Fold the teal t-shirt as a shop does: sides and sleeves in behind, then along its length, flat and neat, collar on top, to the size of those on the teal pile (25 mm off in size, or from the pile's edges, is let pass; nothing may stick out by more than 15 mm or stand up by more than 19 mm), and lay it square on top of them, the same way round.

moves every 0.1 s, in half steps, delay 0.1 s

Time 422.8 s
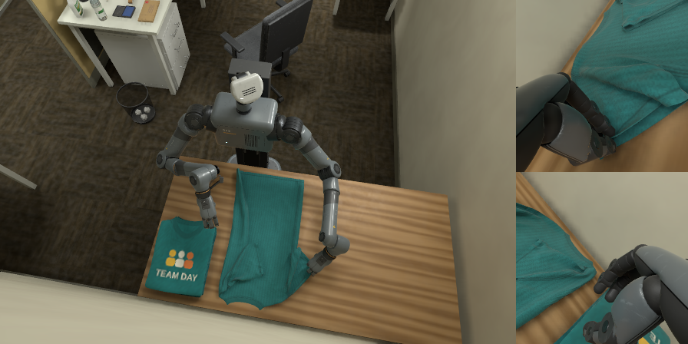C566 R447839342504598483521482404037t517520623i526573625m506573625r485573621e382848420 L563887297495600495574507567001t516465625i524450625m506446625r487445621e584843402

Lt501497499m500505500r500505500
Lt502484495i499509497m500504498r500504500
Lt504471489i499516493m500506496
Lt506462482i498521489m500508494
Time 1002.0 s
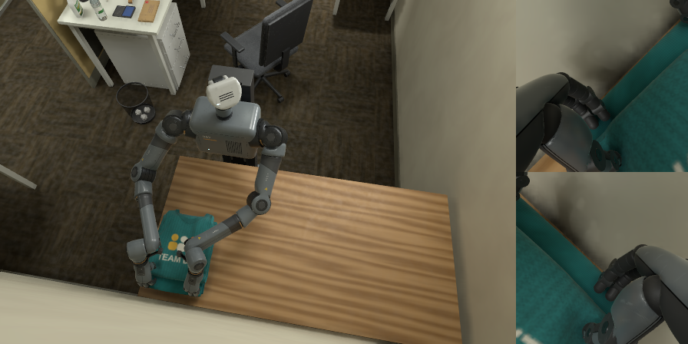C566 R376872286500599514497514401040t516519623i526575625m506575624r485575621e364827392 L426873276504599514530486594040t517481624i526425624m506425624r485425621e498820355

R500504500 Lt500500499
hold
Li500500501
Li500501501
R500504500t501500500
hold
Lt500499501
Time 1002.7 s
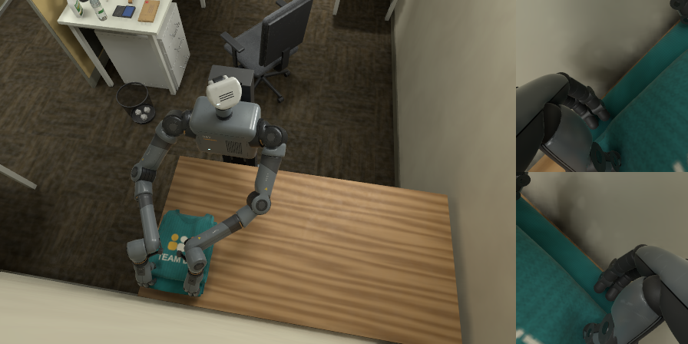C566 R376873286500599514497514401040t516518623i526575625m506575624r485575621e364827392 L426873276504599514531486594040t517482623i526425625m506425624r485425621e498820355

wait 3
Rt500501501
Rt500502500i500497499m500498500r500498500 Lt500497500i500503500m500502500r500503500
R500502500t500505500i499494500m500495500r500495500 L499504502503500499500t500494500i500505500m500505500r501506500
R501502503503502499500t500506500 L501504503i500505500
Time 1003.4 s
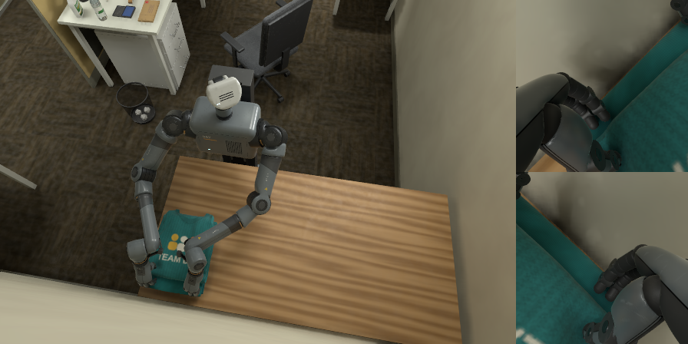C566 R376873286500599514497514401038t517519624i526573625m506574624r485574621e364827392 L426873276504599514530486594038t517481624i526427625m506426624r485427621e498820355

R501502504i500495500m500495500r500495500 L501504503503500499500t500494500i500505500m500505500r501506500
R501502503504500499500t500505500i499494500m500495500r500495500 L501504503504500499500t501494500i500505500m500505500r501506500
R499504502t501505500i499494500m500495500r500495500 L501504504504500499500t500494500i499505500m500505500r501506500
R501502503504500499500t501505500i499494500m500495500r500495500 L501504503504498499500t501494500i499505500m500505500r501506500
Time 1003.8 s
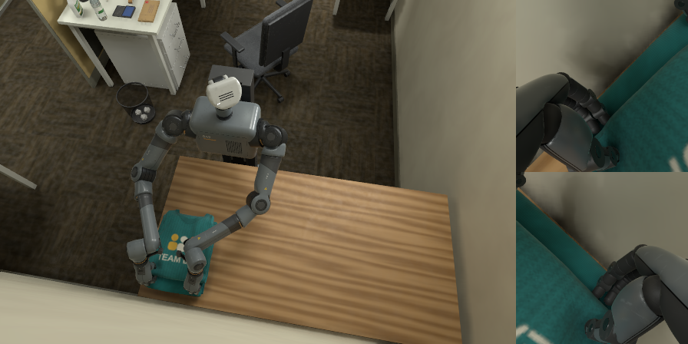C566 R376873287501599517496517402026t516524624i525566625m506567624r486567621e364827391 L426873278505598517530483594026t516476624i525433625m506433624r486435621e497820355

R501502504t501506500i499494500m500495500r500495500 L501504503t501493499i499506500m500505500r501506500
R501502503503500499500t501506500i499493500m500495500r500495500 L501504504504500499500t501493499i499506500m500505500r501506499
R499504504504500499500t500506499i499493499m500495500r500495500 L501504504t501493499i499507499m500505500r501506499
R501504504504500499500t500507499i499492499m500495500r500495500 L501504504504500499500i499507499m500505500r501506500
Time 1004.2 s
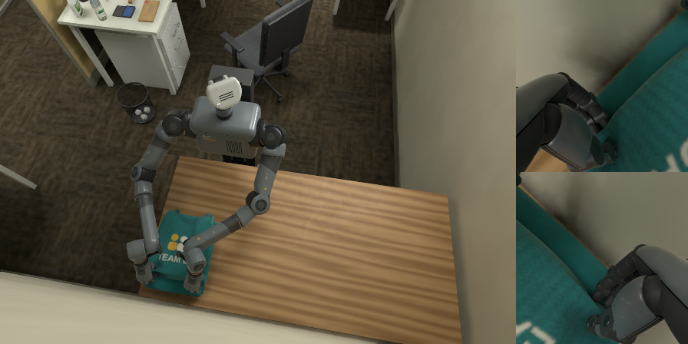C566 R376872288502598519496520402016t516529624i525559626m506561625r486561621e364826391 L426873279505598520530480593016t516471624i525438625m506439625r486443621e497819354

R501502503504500499500t500507500i499492500m500495500r500495500 L501504504504500499500t501498500i499507500m500505500
R501502504504500499500t501501500m500494500r500494500 L501504504504500499500i499507500m500506500r500505500
R501504504504500499500i499492498m500494499r501494500 L501504504504500499500i499508500m500506500r501506500
R501504504m500493499r501494500 L501504504i499509498m500506500
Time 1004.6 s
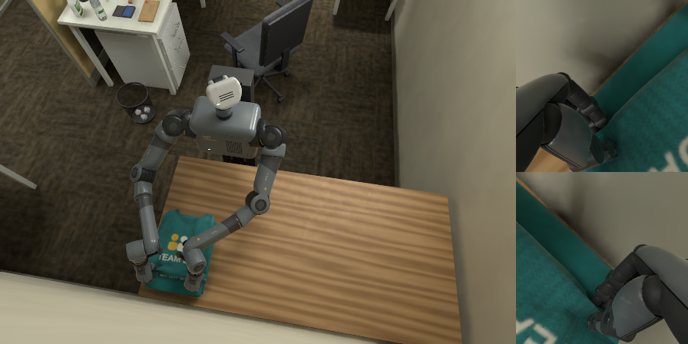C566 R377872289502597523496523403009t517530625i524554626m506557626r487555621e364826390 L426873279505597522530477593010t517470624i524444626m506445625r487449621e496819354

R501504504503500499500t500502499m500493499r501494499 L501504504503500499500m500506500
Rm500494499 L501504503t500492498m500502499
Rt501510498m500498499 Lt502477493i499512495m500505496
Rt502522494i499489496m500496497 Lt504466487i498519491m500508494
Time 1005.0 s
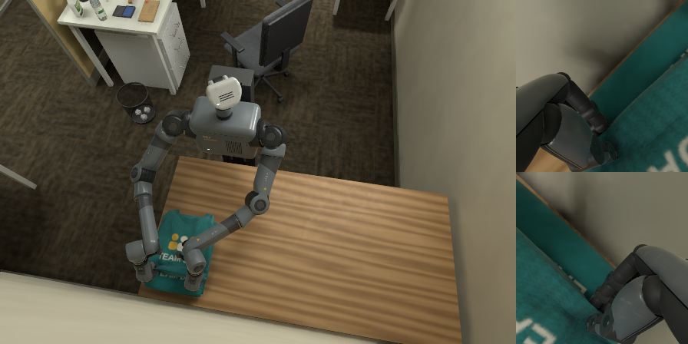C566 R377872289503597524496524403006t517528624i524551625m506551625r487549621e364825390 L426873280506597524530476592007t517472624i524449625m506449625r487452621e496819354

Rt504533487i499482492m500492495r500499500 Lt505462484i498522489m500510494
Rt504536484i498479490m500490494 Lm500510495
Ri498479490m500490495 Lr500501499
hold
Li498523489m500511494
Rt505535484i498478489m500489494
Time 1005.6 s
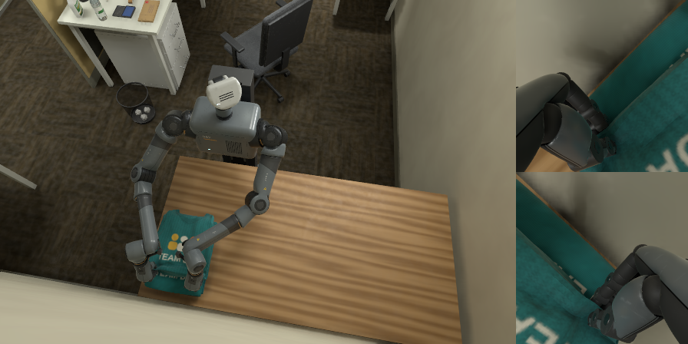C566 R377872289503597524496524403001t517533623i524551625m506551625r487548621e364825390 L426873280506597524530475592003t517467624i524448625m506448625r487451622e496819354

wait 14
Lm500512494
hold
hold
Lt504465484
hold
hold
hold
hold
hold
hold
hold
hold
hold
hold
hold
hold
Lr500506497
hold
hold
hold
Lr500504498
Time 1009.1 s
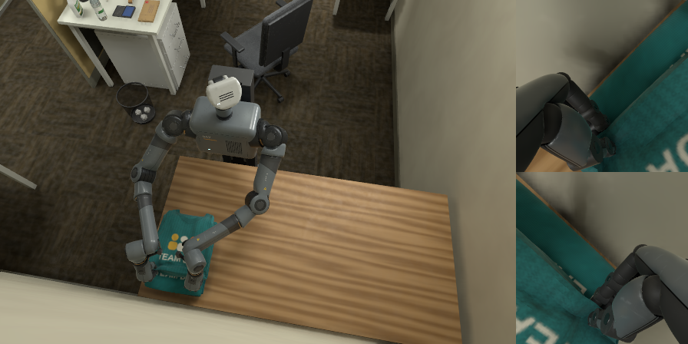C566 R377872289503597524496524403001t517534623i524551625m506551625r487548621e364825390 L426872280506597524530476592003t515468624i524448625m506449625r487453621e496819354

hold
R500502500 Li498523489
R498500499 L500500500
R499498497498498499500 L499496497497500501500
R499494496496498501500 L499492497496500501500
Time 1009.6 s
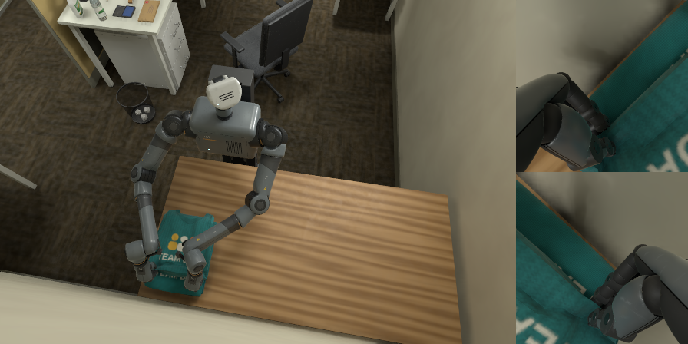C566 R377872289503597524497524403001t517534623i524551625m506551625r487548621e364825390 L426872280506597524530476592003t515468624i524449625m506449625r487453620e496819354

R499490496 L499490496496500501500
R498490493494500500500 L498488493495500502500
R497492490494500500500 L499490491493502502500
R497496490494500500500 L499496491493502502500
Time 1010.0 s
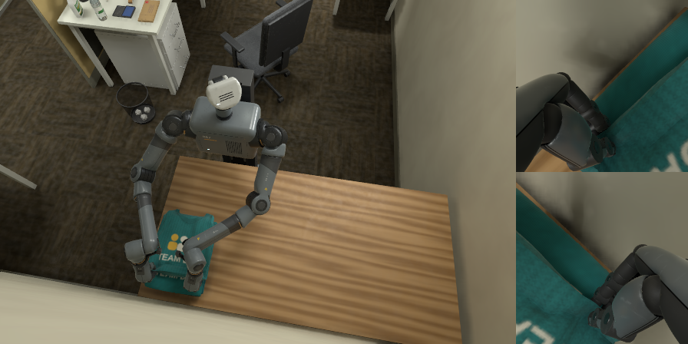C566 R377870288503598520497520402001t517534623i524551625m506551625r487548621e364825390 L426870279505598520530480593003t515468624i524449625m506449625r487453620e497819354

R498498489493500502500 L499498491493500502500
R497500490491500501500 L500500489493498502500
R499498491491500501500 L498500489493500502500
R498498489493500502500 L497500490492500504500
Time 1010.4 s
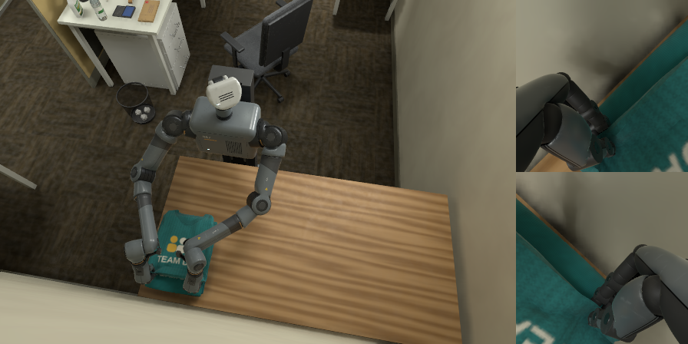C566 R376870285502599515497515401001t517534623i524551625m506551625r487548621e364826391 L426870276504599515530485594003t515468624i524449625m506449625r487453621e498819354

R498498487493500502500 L498498489490500503500
R498500487491500501500 L500500487491500501500
R498500487491500501500 L498500487493500502500
R496500486491500501500 L496500488493500502500
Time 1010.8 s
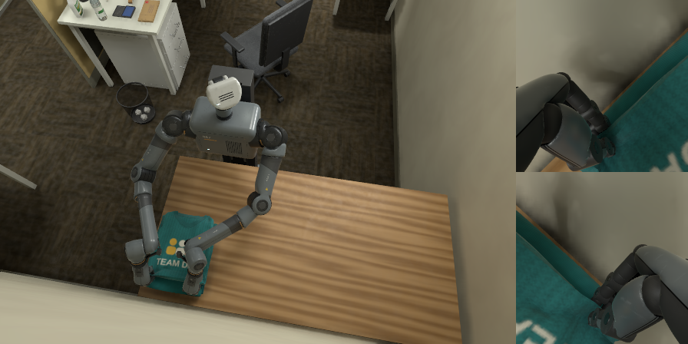C566 R376869282501600509497509400001t517534623i524551625m506551625r487548621e364826391 L425870273502600509531491595003t515468624i524449625m506449625r487453620e498820354

R498500489493500502500 L496500488493500502500
R499502491494500500500 L499500491493500502500
R498500493496500501500 L500500494
R498500495497500501500 L500500494497500501500
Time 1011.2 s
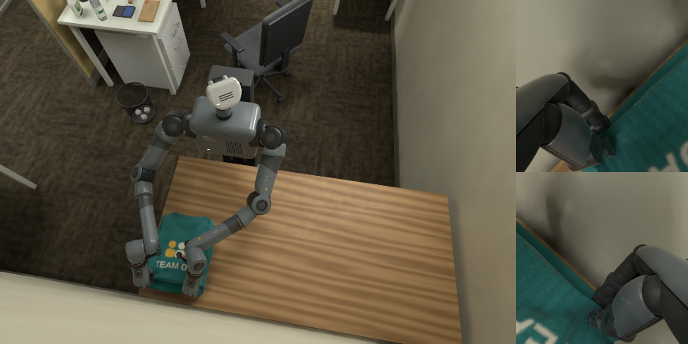C566 R375870280501600504497504400001t517534623i524551625m506551625r487548621e364827391 L425870271501600504531496595003t515468624i524449625m506449625r487453620e498820354

L499500496498500499500
R501500498
L500500500
hold
hold
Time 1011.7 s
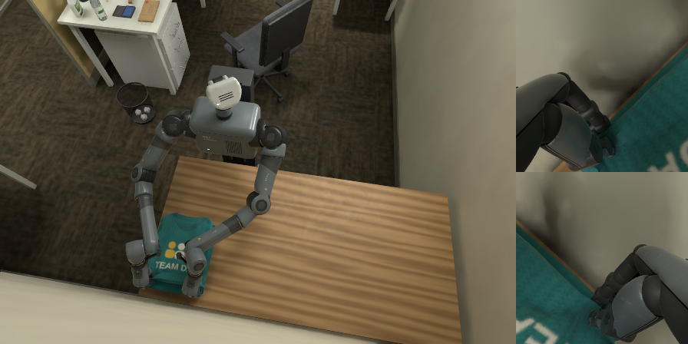C566 R375869279500600504497504400001t517534623i524551625m506551625r487548621e365827391 L425870270501600503531496595003t515468624i524449625m506449625r487453620e497820354

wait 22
R499500497498500499500
R499500497496500501500 L499500497497500501500
R499500496496500501500 L498498493495500502500
R498500493494500500500 L499498491493500502500
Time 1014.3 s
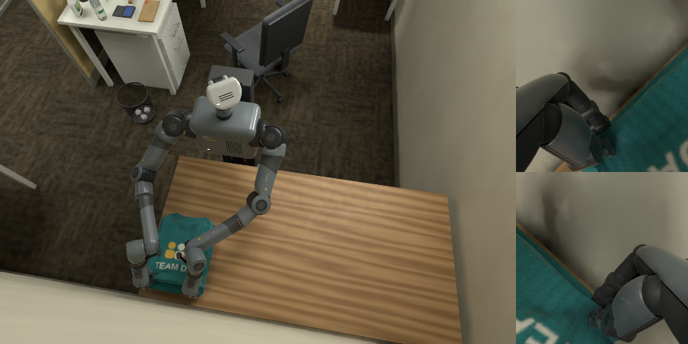C566 R375869279500600502497502400001t517534623i524551625m506551625r487548621e364827391 L424870270501600502530498595003t515468624i524449625m506449625r487453620e497820354

R497500490492500499500 L499500491492500504500
R497500490491500501500 L499500491492500504500
R497500490491500501500 L497500490492502504500
R497500490492500499500 L497500490493502502500
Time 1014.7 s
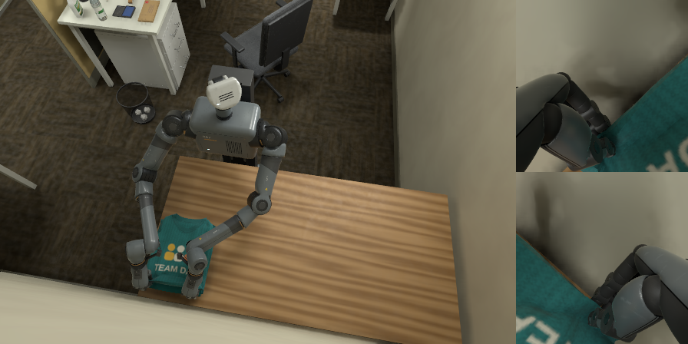C566 R374869277500600496497496400001t517534623i524551625m506551625r487548621e365828392 L424869268499600497531504595003t515468624i524449625m506449625r487453620e498821355

R497500490492502499500 L499500491493500502500
R497502490493502502500 L496500492492500504500
R499506491493500502500 L496504492492500504500
R498508493494500500500 L498506493493500502500
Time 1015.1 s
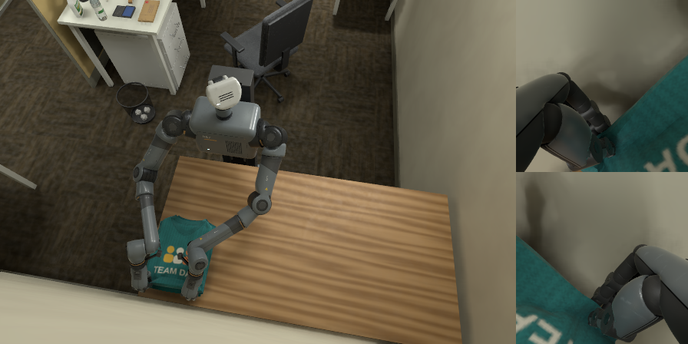C566 R374869275499600491496491400000t517534623i524551625m506551625r487548621e365828392 L423869266497600491531509595002t515468624i524449625m506449625r487453620e498821355

R498508495494500500500 L499508496496500501500
R497506497 L499506497497500501500
L499504497
L501504498
